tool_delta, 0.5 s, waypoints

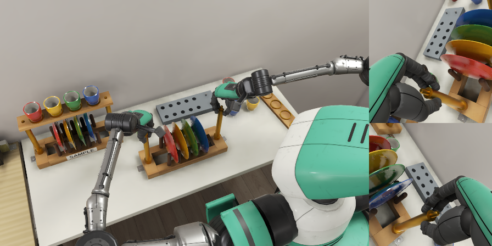R 141 918 749, 0 100 0, -78 0 63, 10, tips 14 35 124, 24 60 126, 6 59 125, -10 42 57, -22 41 52. L -110 921 643, 0 100 -1, -27 -1 -96, 10, tips 16 -35 124, 24 -59 126, 7 -60 125, -10 -41 57, -21 -41 52. Base. Camera 1946, 1 80 60, 100 -2 0

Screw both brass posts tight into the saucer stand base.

R503501500501500618490t502511497i499493498m500495498r500500500l500501499 L497499498501500611490t499487495i499506498m500506497r500497498l500499499 B500500500
